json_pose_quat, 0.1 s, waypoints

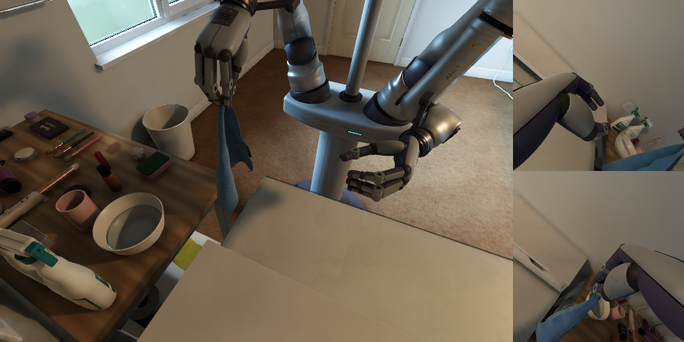R 609 -92 1113, 22 -5 -97, 96 19 21, 0, tips 16 45 136, 22 52 137, 5 52 138, -12 52 134. L 539 149 995, 53 -84 -9, -85 -53 1, 36, tips 16 -25 137, 25 -78 138, 6 -78 138, -14 -79 134. Camera 924 191 1358, -56 -40 -73, -54 84 -5
{"right": {"position": [0.609, -0.092, 1.113], "rotation": [0.104, 0.635, 0.763, 0.052], "gripper": 0.000, "thumb": [0.016, 0.045, 0.136], "index": [0.022, 0.052, 0.137], "middle": [0.005, 0.052, 0.138], "ring": [-0.012, 0.052, 0.134]}, "left": {"position": [0.539, 0.149, 0.995], "rotation": [0.329, 0.648, -0.355, 0.589], "gripper": 0.036, "thumb": [0.016, -0.025, 0.137], "index": [0.025, -0.078, 0.138], "middle": [0.006, -0.078, 0.138], "ring": [-0.014, -0.079, 0.134]}}

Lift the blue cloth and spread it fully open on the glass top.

{"right": {"position": [0.617, -0.095, 1.115], "rotation": [0.102, 0.675, 0.729, 0.056], "gripper": 0.001, "thumb": [0.020, 0.074, 0.123], "index": [0.021, 0.035, 0.129], "middle": [0.005, 0.043, 0.133], "ring": [-0.012, 0.053, 0.134]}, "left": {"position": [0.536, 0.141, 0.989], "rotation": [0.311, 0.670, -0.330, 0.588], "gripper": 0.037, "thumb": [0.017, -0.024, 0.137], "ring": [-0.014, -0.078, 0.133]}}
